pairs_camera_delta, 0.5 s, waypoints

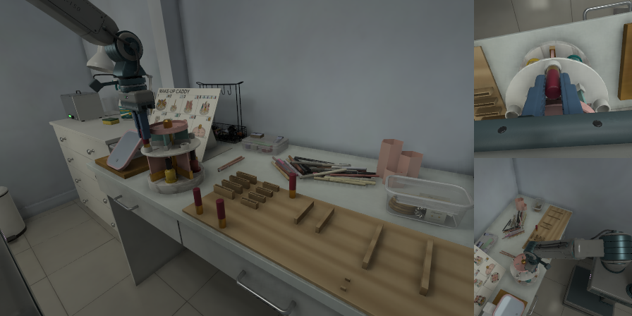R -266 -69 661, 7 92 38, -72 -22 66, 17. Base. Camera 349, -7 -92 -37

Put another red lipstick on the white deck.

position x=+0 y=-2 z=-1 rotation rx=-0.1 ry=+0.4 rz=+0.0 grip=+17 | base forward=+0 left=+0 turn_left=+0.0
